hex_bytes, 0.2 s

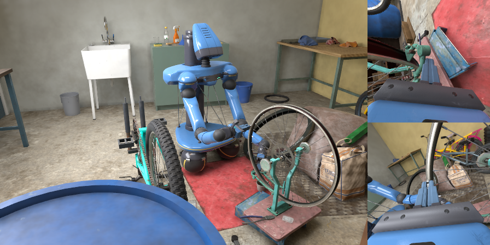R 380 690 1599, 84 2 54, 52 26 -81, 5. L 476 1029 1604, -35 54 -76, 23 84 49, 0. Base. Camera 1270, -1 38 93, 100 2 0

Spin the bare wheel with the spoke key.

51682F8287D869D665FFF800800800800800800FFF800800800
